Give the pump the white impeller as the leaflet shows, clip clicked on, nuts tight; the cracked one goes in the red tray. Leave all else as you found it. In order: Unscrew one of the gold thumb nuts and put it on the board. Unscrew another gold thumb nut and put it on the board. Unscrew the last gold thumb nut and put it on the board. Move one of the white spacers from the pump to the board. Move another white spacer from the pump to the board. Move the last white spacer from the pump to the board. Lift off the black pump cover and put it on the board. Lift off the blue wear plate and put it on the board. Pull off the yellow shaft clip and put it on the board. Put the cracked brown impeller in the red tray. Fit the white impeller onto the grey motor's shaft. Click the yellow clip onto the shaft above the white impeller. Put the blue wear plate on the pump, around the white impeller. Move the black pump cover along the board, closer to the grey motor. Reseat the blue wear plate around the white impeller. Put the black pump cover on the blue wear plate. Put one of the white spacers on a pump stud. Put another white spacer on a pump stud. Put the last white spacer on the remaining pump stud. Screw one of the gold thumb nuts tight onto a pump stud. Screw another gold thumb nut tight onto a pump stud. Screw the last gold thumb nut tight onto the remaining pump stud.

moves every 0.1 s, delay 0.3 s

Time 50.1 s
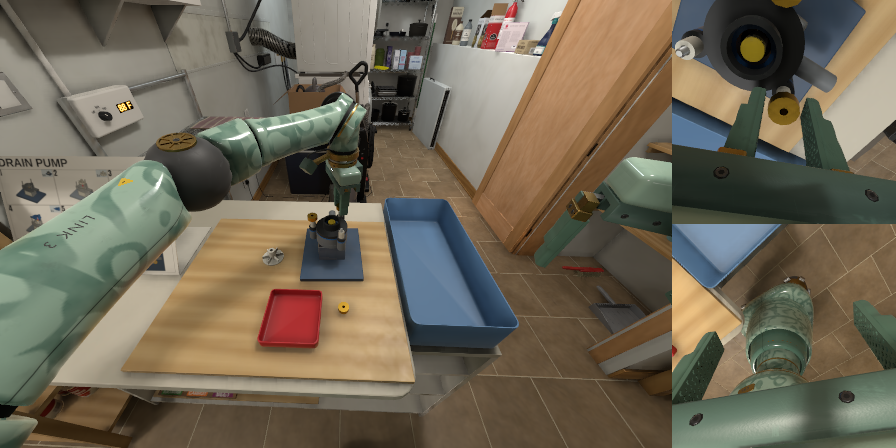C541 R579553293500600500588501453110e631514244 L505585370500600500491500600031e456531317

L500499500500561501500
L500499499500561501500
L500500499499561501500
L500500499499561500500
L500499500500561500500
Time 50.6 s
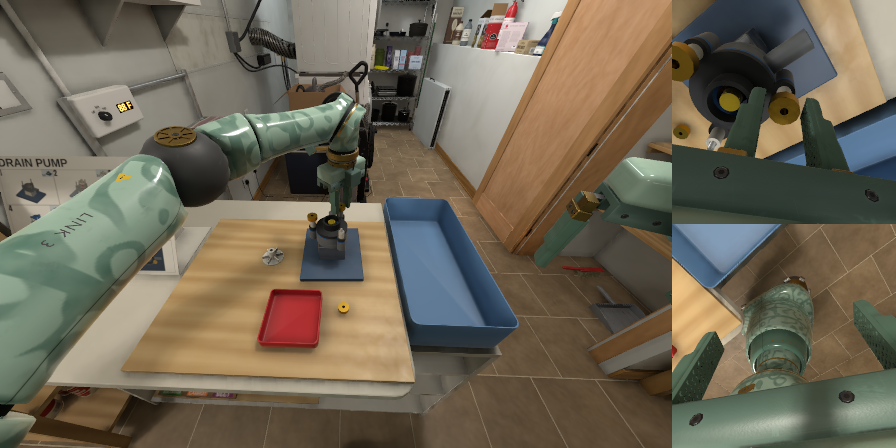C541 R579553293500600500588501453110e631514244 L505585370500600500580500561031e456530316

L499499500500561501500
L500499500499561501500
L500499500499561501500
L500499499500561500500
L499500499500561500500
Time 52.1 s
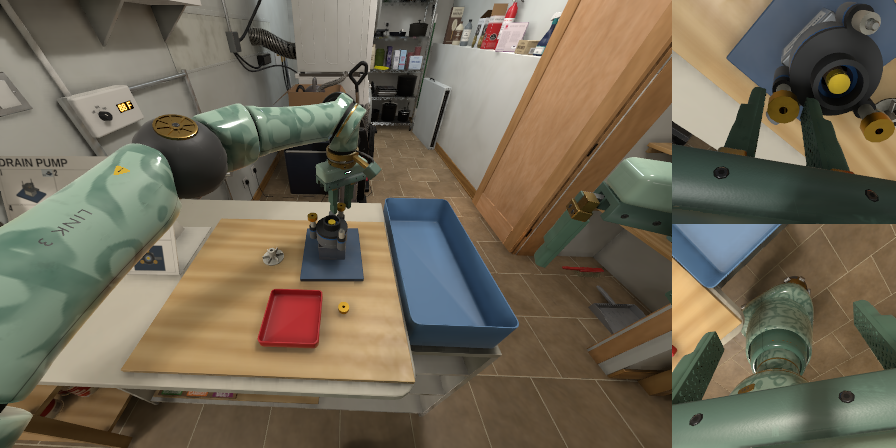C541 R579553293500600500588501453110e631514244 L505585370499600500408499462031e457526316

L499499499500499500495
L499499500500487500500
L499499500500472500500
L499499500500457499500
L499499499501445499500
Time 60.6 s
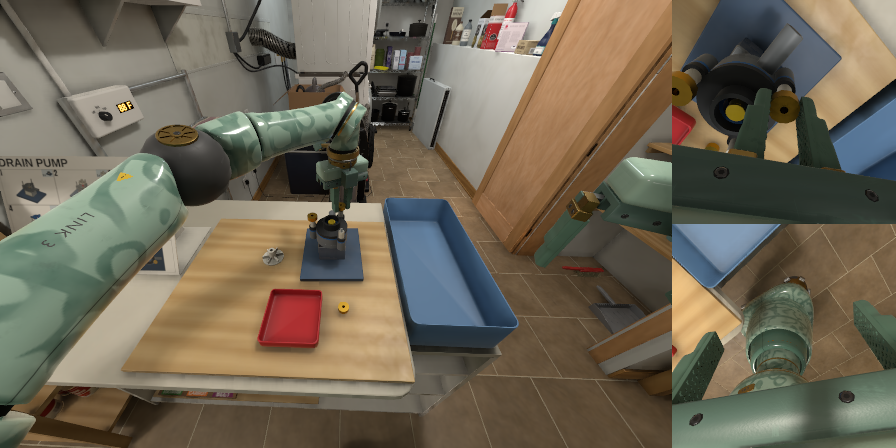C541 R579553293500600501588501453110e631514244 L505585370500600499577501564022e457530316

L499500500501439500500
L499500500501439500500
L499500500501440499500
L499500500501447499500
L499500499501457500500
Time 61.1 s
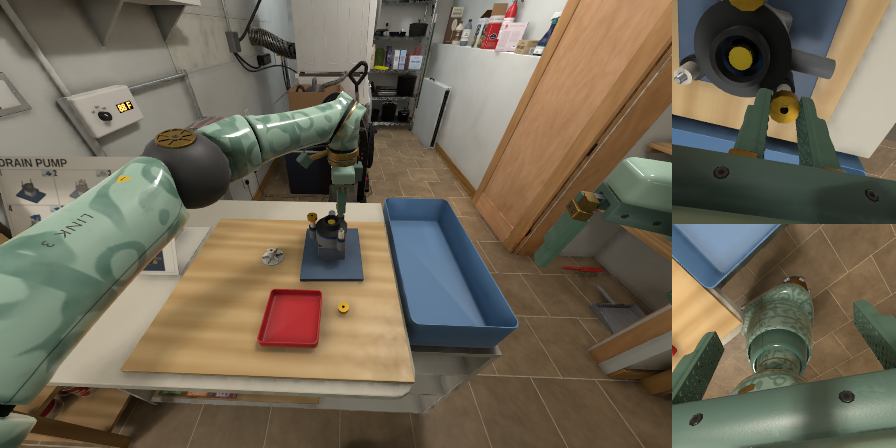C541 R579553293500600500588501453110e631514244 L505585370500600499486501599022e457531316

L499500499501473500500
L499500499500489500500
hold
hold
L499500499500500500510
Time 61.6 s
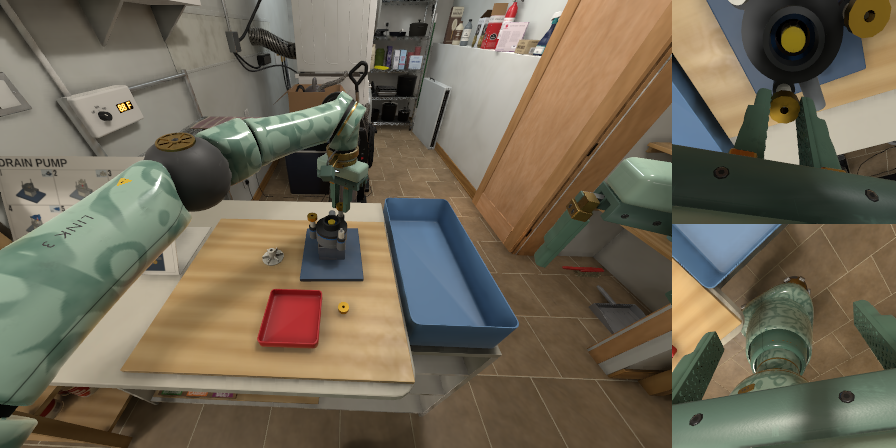C541 R579553293500600500588501453110e631514244 L505585370500600500415500553022e456532317

L499500499500500500509
hold
hold
L500499499500502500500
L500499499500513500500
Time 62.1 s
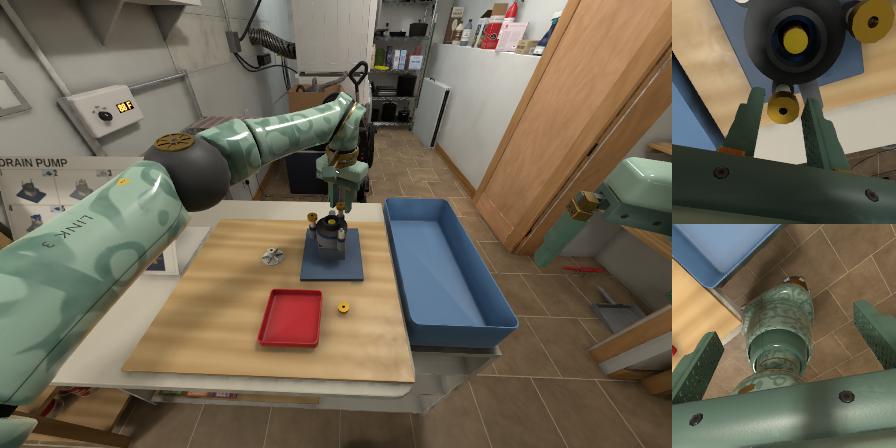C541 R579553293500600500588501453110e631514244 L505585370500600500415500552032e456532317

L500499500500528501500
L500499500500543501500
L500500500499554501500
L500500500499560501500
L500499499500561500500
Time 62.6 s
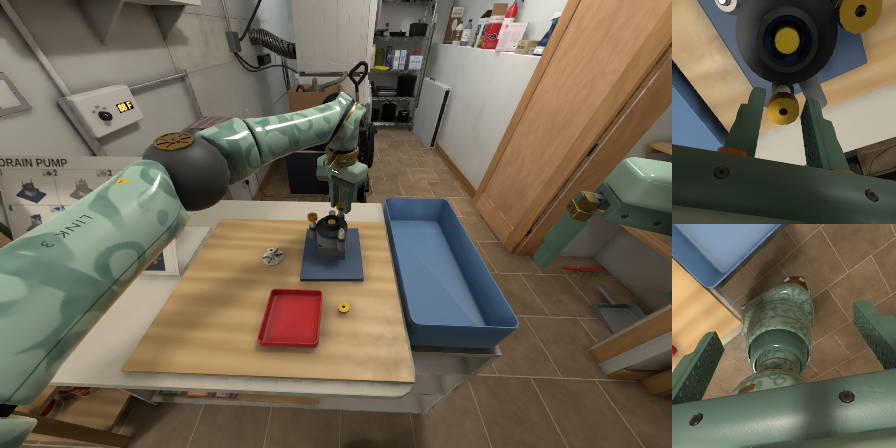C541 R579553293500600500588501453110e631514244 L505585370500600500427500568031e456531317

L500499499500561500500
L499499500499561501500
L500499500499561501500
L500499500500561501500
L500499499500561501500
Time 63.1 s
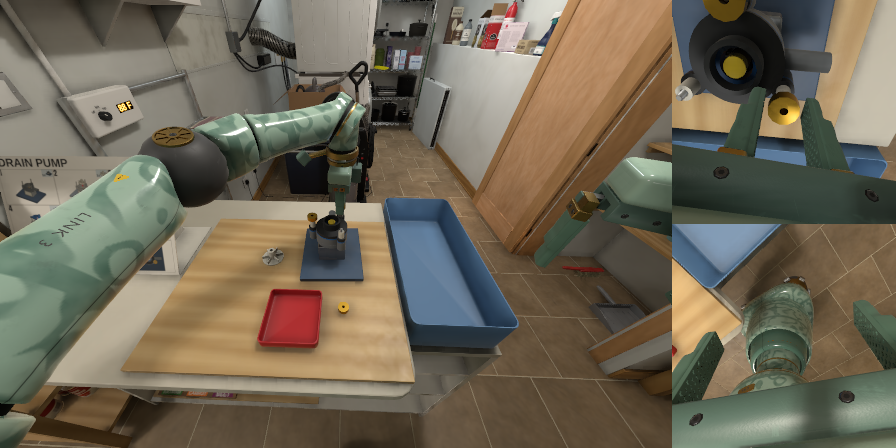C541 R579553293500600500588501453110e631514244 L505585370500600500535500594031e457530316

L500499499500561501500
L500499500499561500500
L499500500499561500500
L500500499499561501500
L500499500500561501500
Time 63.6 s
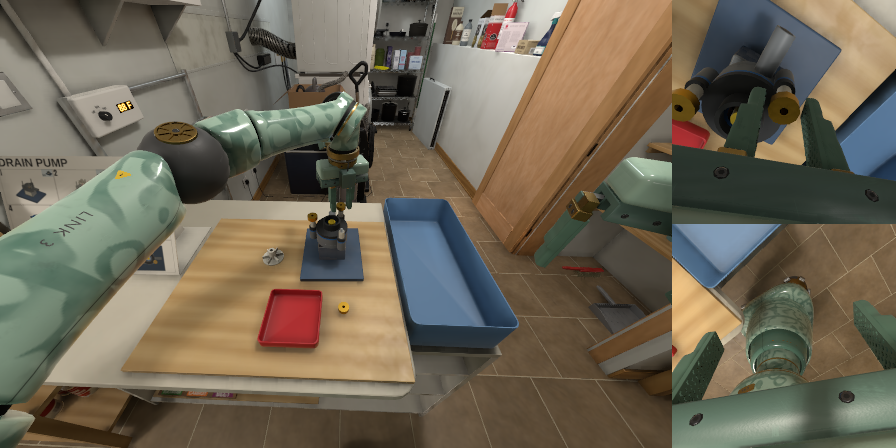C541 R579553293500600500588501453110e631514244 L505585370500600500600500509031e457528316

L500499500500561501500
L499500500499561501500
L499499499499561500500
L500499499499561500500
L500499500500560501500
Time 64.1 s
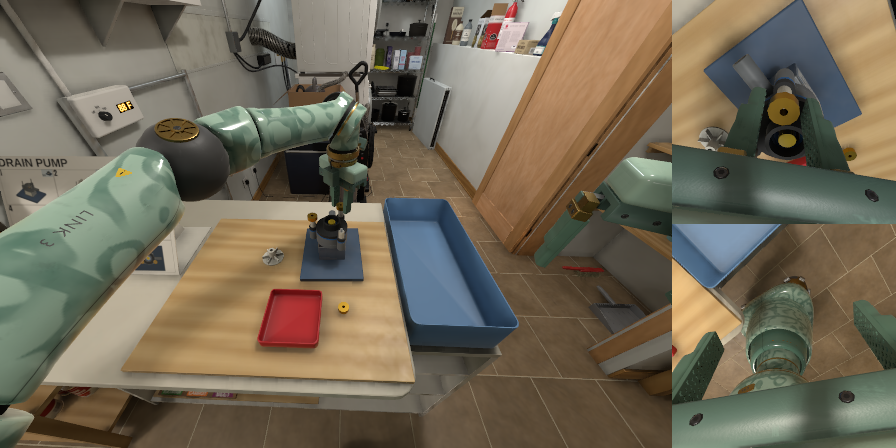C541 R579553293500600500588501453110e631514244 L505585370499600500551501414031e458527316

L500499500500560501500
L500499499499561501500
L500500499499561501500
L500500499499553501500
L500499500499543500487
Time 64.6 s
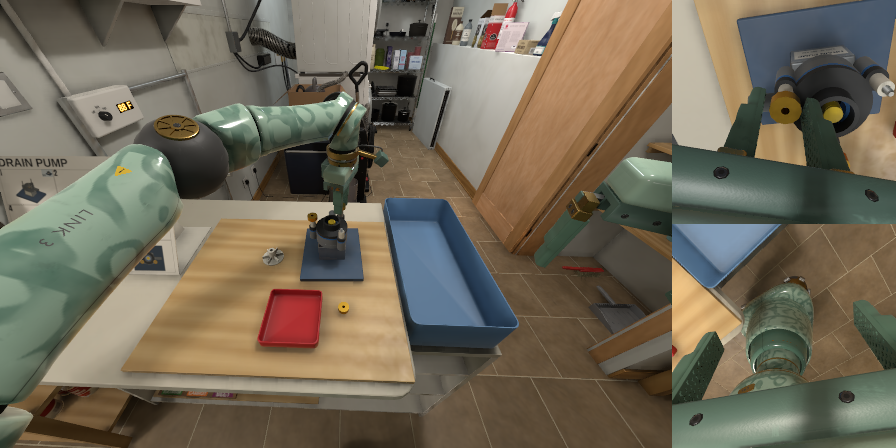C541 R579553293500600500588501453110e631514244 L505585370500600500445500416031e457526316

L500499500500527500500
hold
hold
hold
L500499499500500500500
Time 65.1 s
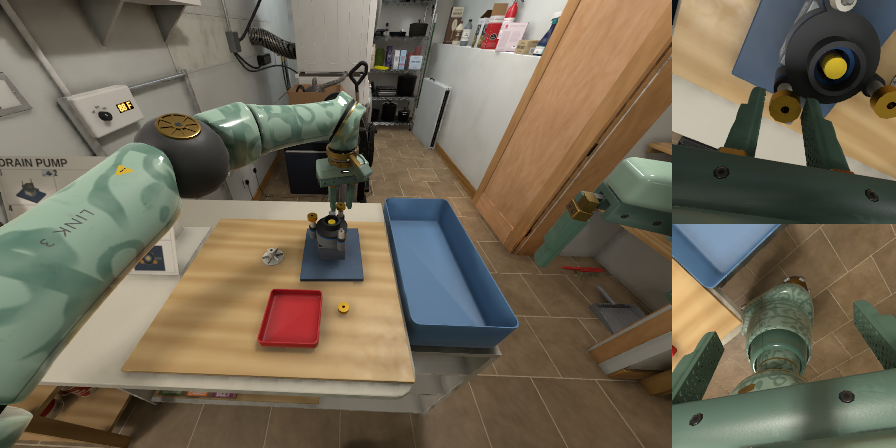C541 R579553293500600500588501453110e631514244 L505585370500600500403500477031e458526316

L500499499500499500500
L500499499500488500495
L500499499500472500500
L500499499500456499500
L500499499501446499500
L500499499501441499500
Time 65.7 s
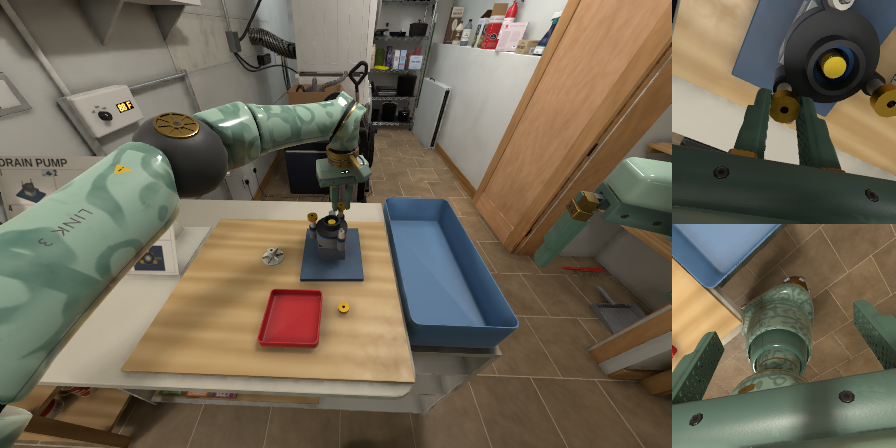C541 R579553293500600500588501453110e631514244 L505585370500600500406500465022e458526316

L500499499501439499500
L501499500501439499500
L501499500501439499500e497506500
L501499500502439499500
L501499500502439499500
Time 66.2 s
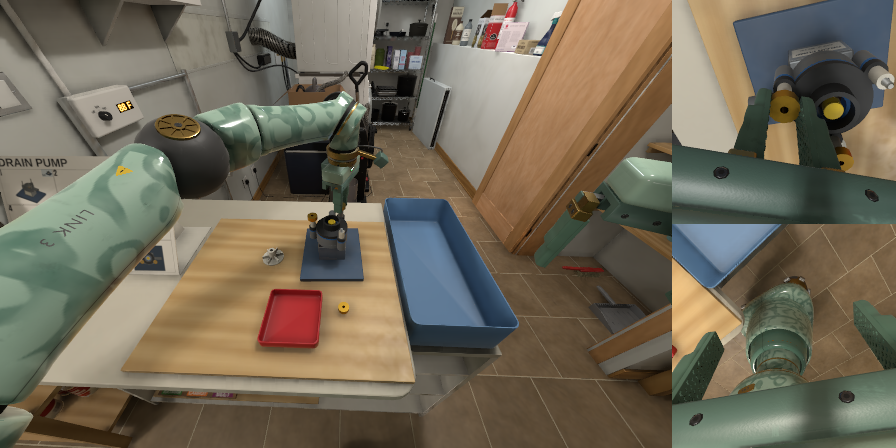C541 R579553293500600500588501453110e631514244 L505585370499600499481499402022e458527316

L501499501502439499500
L500499501502439499500
L500499501502440499500
L500499501502440499500
L500499501501439499500
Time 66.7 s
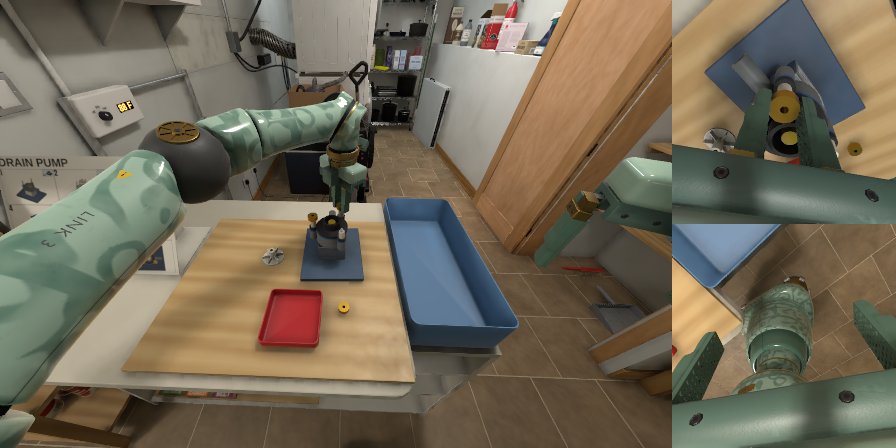C541 R579553293500600501588501453110e631514244 L505585370499600499580500440022e457528316

L500499501501439500500
L500499501501439500500
L500499501502439499500
L499499501502439499500
L499500501501439499500
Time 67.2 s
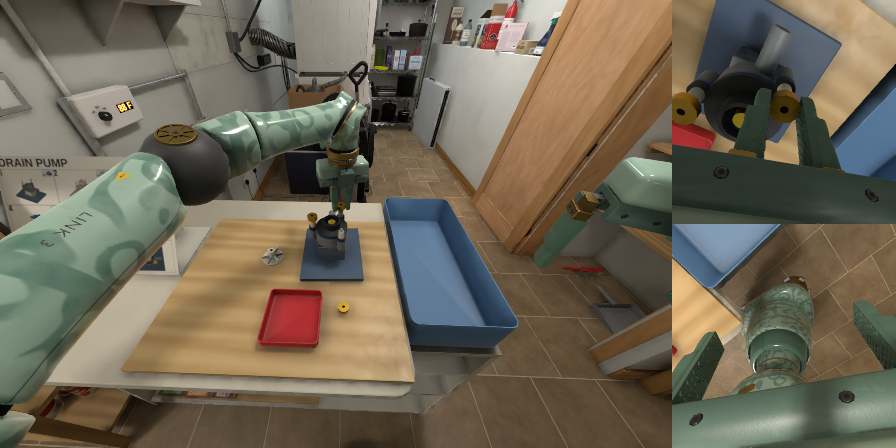C541 R579553293500600500588501453110e631514244 L505585370500600499589501546022e457529316

L499500501501438499500
L499500500501438499500
L499500500501439499500
L499500500501440500500
L499500500501447500500
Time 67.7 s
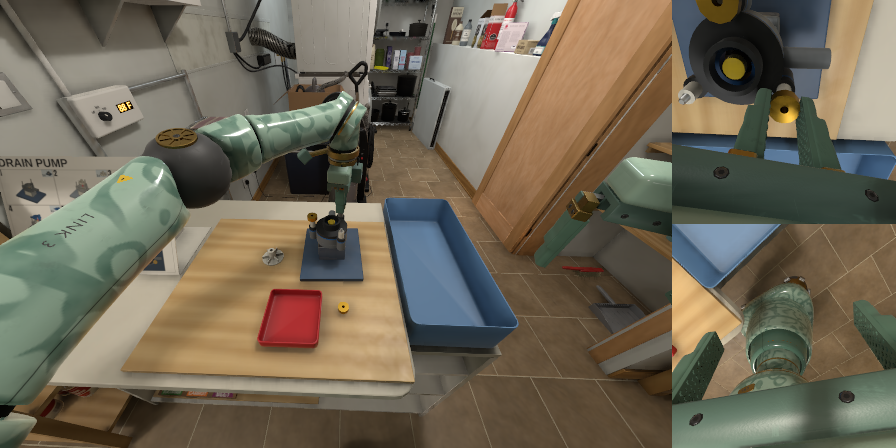C541 R579553293500600501588501453110e631514244 L505585370500600500508501600022e457530316

L499500499501457500500
L499500499501473500500
hold
hold
L499500499500500500500
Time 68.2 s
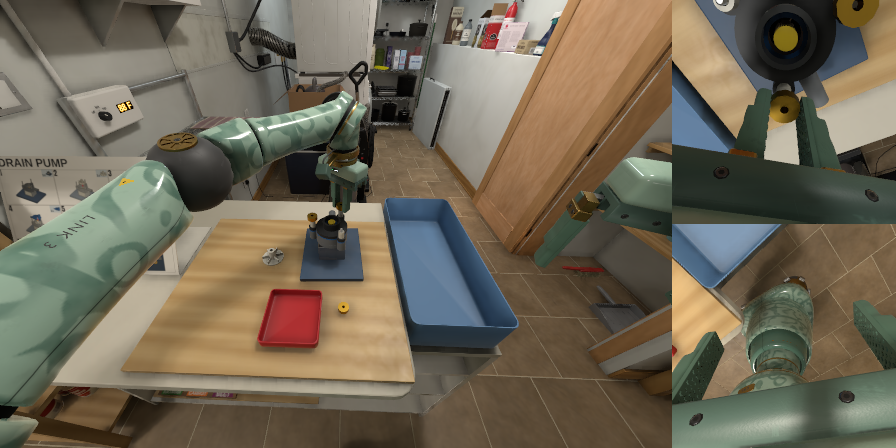C541 R579553293500600500588501453110e631514244 L505585370500600500420500561022e457532316

hold
L499500499500501500510
L499500499500501500509
hold
hold
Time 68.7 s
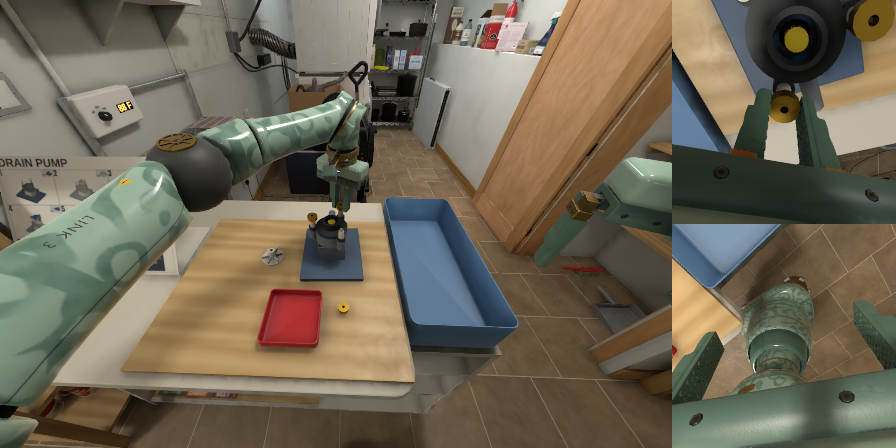C541 R579553293500600500588501453110e631514244 L505585370500600500415500552024e456532317

L500499499500501500500
L500499499500513500500
L500499500500528500500
L500499500500543500500
L500499499500554501500
L500500499500560501500
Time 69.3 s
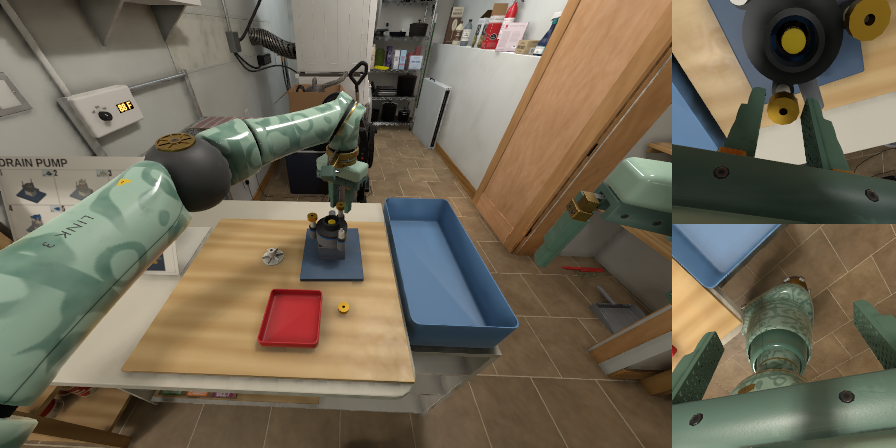C541 R579553293500600500588501453110e631514244 L505585370500600500419500559031e456532317

L500500500499561501500
L500499500499561501500
L500499499500561501500
L500499499500561501500
L500499500499561501500
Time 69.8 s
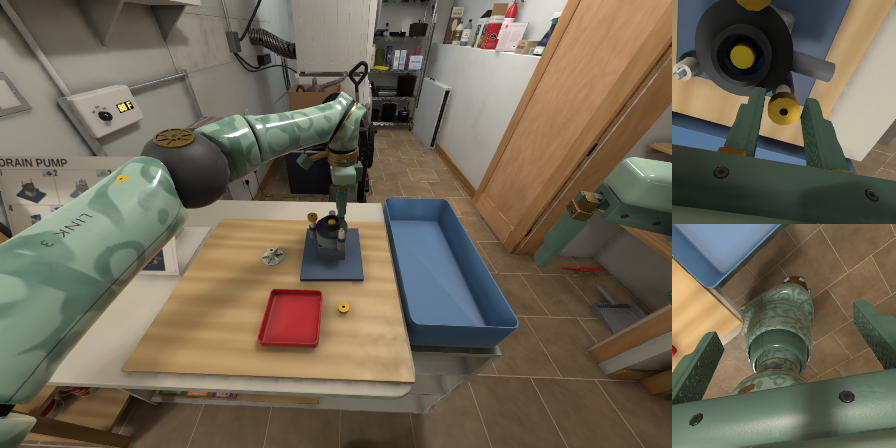C541 R579553293500600500588501453110e631514244 L505585370500600500513501599031e457530316

L500499500499561501500
L500499500499561500500
L499499500500561500500
L499499500500561500500
L499499499500561501500
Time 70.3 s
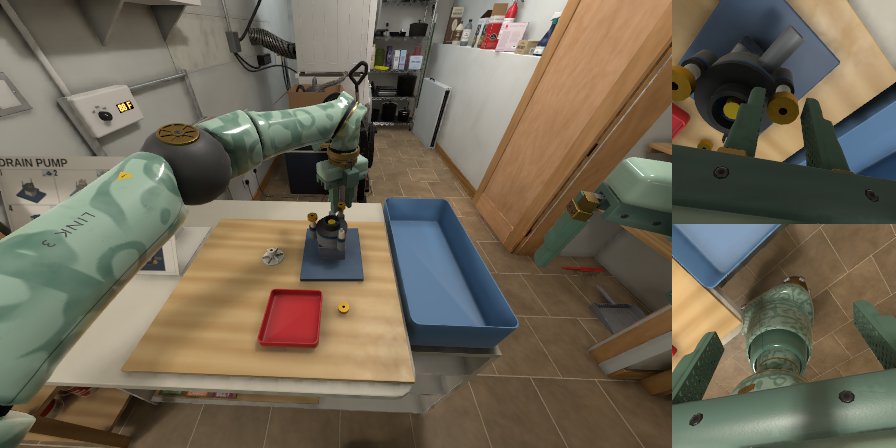C541 R579553293500600500588501452110e631514244 L505585370499600500591501541031e457529316

L500500499499561501500
L500500500499561501500
L500499500499561501500
L500499500500560501500
L500499499500560500500
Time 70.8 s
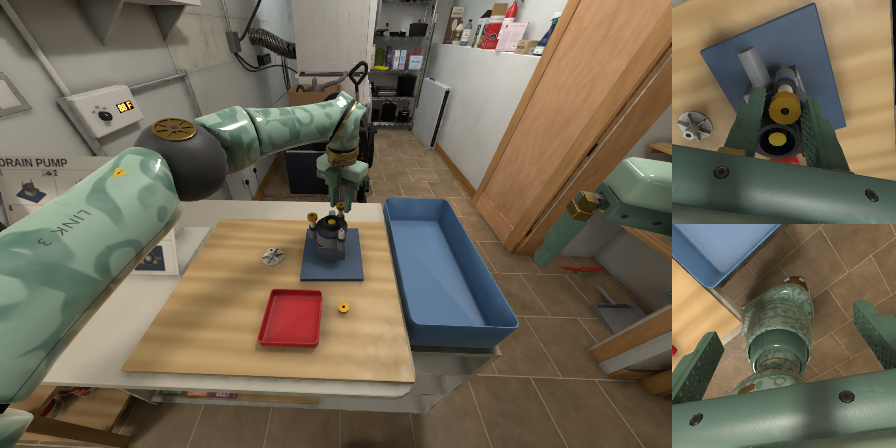C541 R579553293500600500588501453110e631514244 L505585370500600500569500427031e457527316

L500499499499561500500
L499499500499561501500
L500500500499561501500
L500500499499560501500
L500499499500553501500
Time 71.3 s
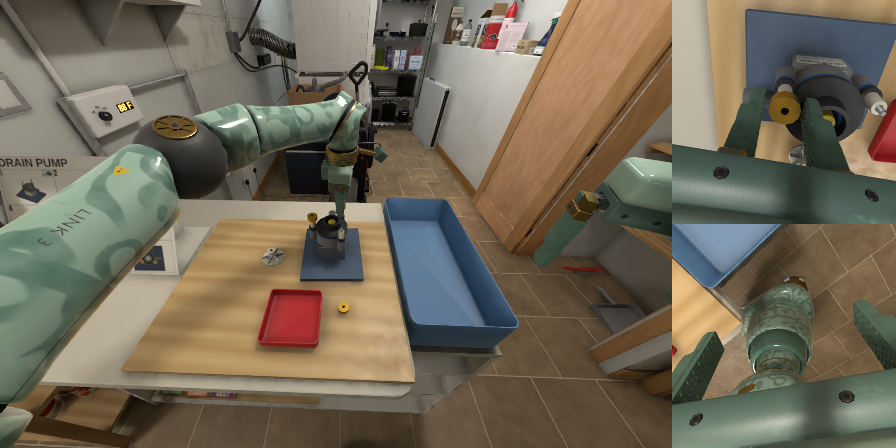C541 R579553293500600500588501453110e631514244 L505585370500600500465500406031e458526316

L500499499500544500487
L499499500500527500500
L500500500
L500500500500502500500
L500500500500499500495
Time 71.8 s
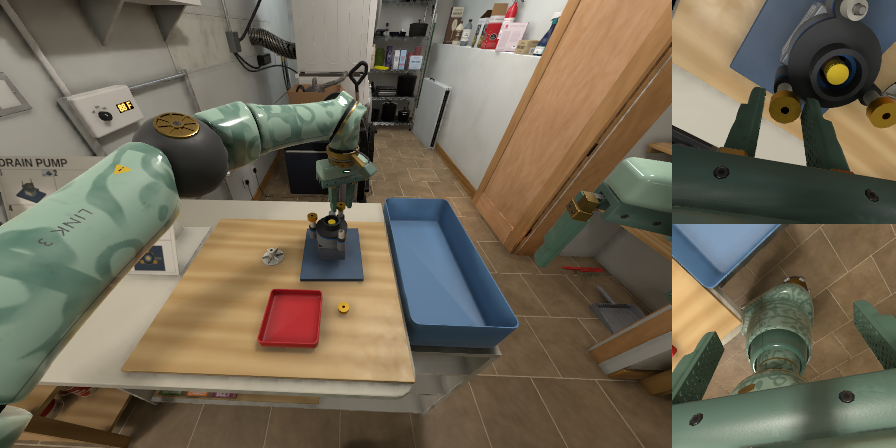C541 R579553293500600500588501453110e631514244 L505585370500600500405500469023e457526316

L500500500500487500500
L500500500500472500500
L500500500500456500500
L500500500500445499500
L500500500501440499500
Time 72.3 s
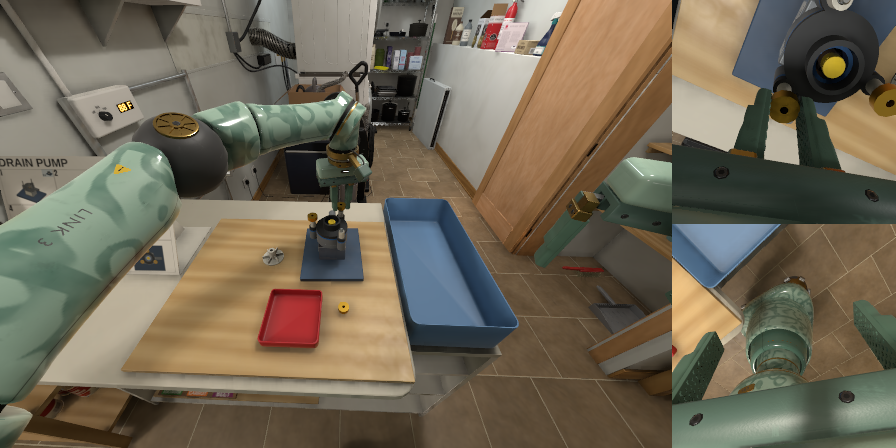C541 R579553293500600501588501453110e631514244 L505585370500600500406500466022e458526316

L500500500501439499500
L500500500501439499500
L500500500502439499500
L500500500502439499500
L500500500501439499500
